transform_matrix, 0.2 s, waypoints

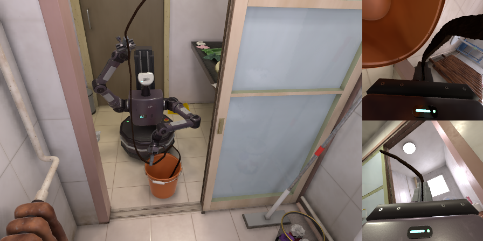R 432 -91 1182, 73 12 67, 36 -90 -23, 4. L 592 17 336, 73 -24 -64, 68 26 68, 4. Camera 1818 22 1556, -82 13 -56, 13 99 4
right matrix: -0.579 0.363 0.730 0.432 -0.411 -0.903 0.123 -0.091 0.705 -0.229 0.672 1.182; gripper: 0.004
left matrix: -0.007 0.685 0.729 0.592 0.935 0.263 -0.238 0.017 -0.355 0.680 -0.642 0.336; gripper: 0.004

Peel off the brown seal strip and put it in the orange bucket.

right matrix: -0.570 0.386 0.725 0.452 -0.433 -0.891 0.134 -0.087 0.698 -0.238 0.675 1.170; gripper: 0.000
left matrix: -0.015 0.679 0.734 0.600 0.937 0.266 -0.228 0.029 -0.350 0.684 -0.640 0.321; gripper: 0.000
